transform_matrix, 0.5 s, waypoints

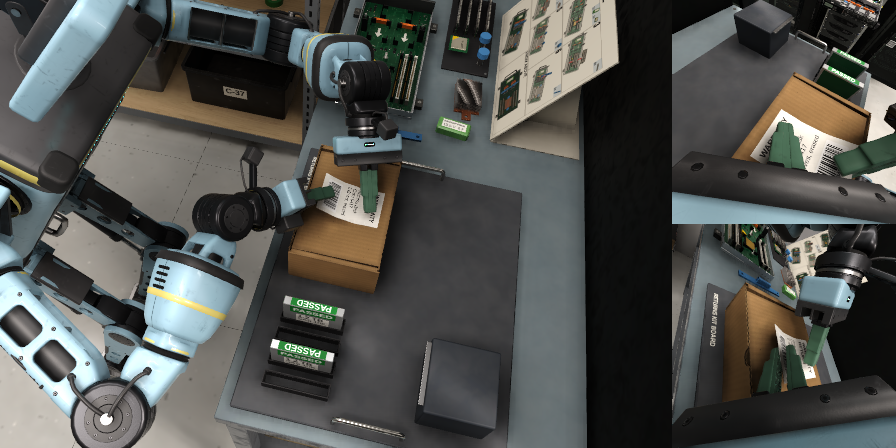R 536 26 117, 60 68 -43, 58 1 82, 8. L 617 31 110, 27 -68 -68, -93 -36 -1, 0. Base. Camera 639 -531 942, -7 52 -85, 97 23 6
right matrix: -0.558 0.578 0.595 0.536 0.734 0.009 0.679 0.026 0.387 0.816 -0.429 0.117; gripper: 0.008
left matrix: 0.240 -0.933 0.267 0.617 -0.639 -0.359 -0.680 0.031 0.731 -0.007 -0.682 0.110; gripper: 0.000
base: 0.000 0.000 0.000

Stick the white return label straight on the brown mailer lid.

right matrix: -0.557 0.579 0.595 0.518 0.735 0.010 0.678 -0.001 0.386 0.815 -0.431 0.133; gripper: 0.013
left matrix: 0.247 -0.933 0.260 0.589 -0.647 -0.359 -0.672 0.050 0.721 -0.002 -0.693 0.102
